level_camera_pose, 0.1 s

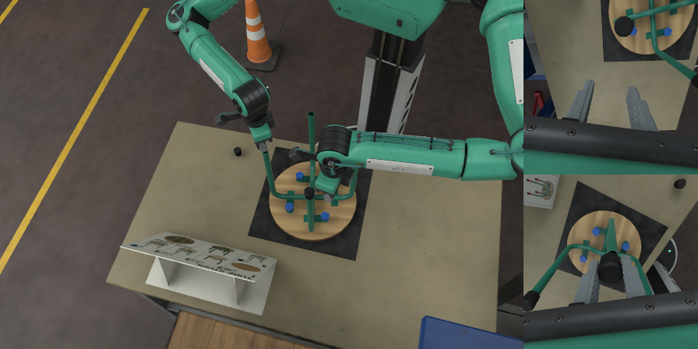R -125 1044 682, 1 100 0, -32 0 95, 27. L 63 1001 501, 0 100 1, 47 -1 88, 42. Base. Camera 1431, -10 87 48, 99 12 0
R469761421501600500468500595027 L516750375500600501547499588042 B500500500

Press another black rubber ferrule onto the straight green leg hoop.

R470764421501600500468500595018
